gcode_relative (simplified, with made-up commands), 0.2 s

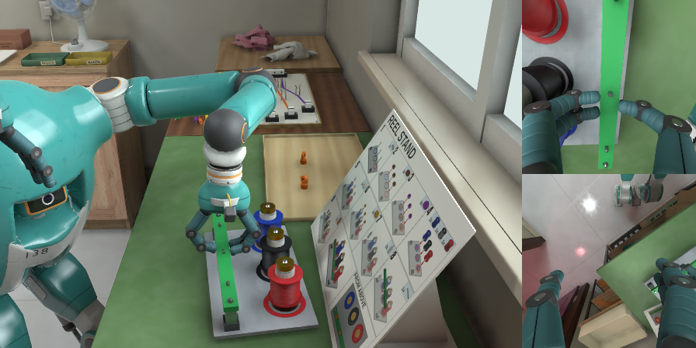R 379 -223 280, 0 0 -100, 0 100 0, 126, tips 0 -75 146, 12 74 147, -12 74 147. L 506 88 53, -3 -7 -100, -75 -66 7, 21, tips 0 20 129, 12 -19 130, -12 -19 130. Base. Camera 1009 -551 628, -49 74 -46, 84 54 -2

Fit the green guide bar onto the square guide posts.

T2 G91 G1 X-0.3 Y0.2 Z2.3 A0.0 B0.0 C0.0 S28.8
T2 M100 (thumb) 0.0 4.1 0.9
T2 M100 (index) 0.0 -4.0 0.2
T2 M100 (middle) 0.0 -3.9 0.2
